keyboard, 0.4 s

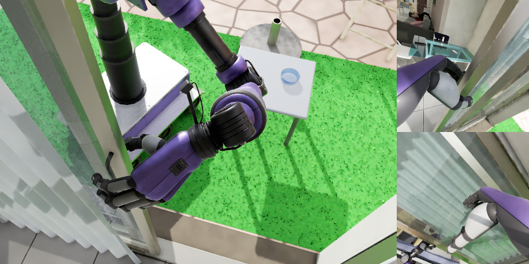R -776 678 851, 79 13 -60, -61 1 -80, 168, tips 26 -18 216, 37 182 218, 7 183 219, -22 184 213, -49 181 180. L -216 867 415, -78 53 33, 39 0 92, 76, tips 27 -33 217, 36 -133 219, 7 -136 219, -22 -136 213, -48 -140 191. Camera 1930, 1 86 51, 100 -1 0

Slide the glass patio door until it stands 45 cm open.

L> x7 thumb 0 -3 0 index 0 4 0 middle 0 5 0 ring 0 5 0 little 0 7 0
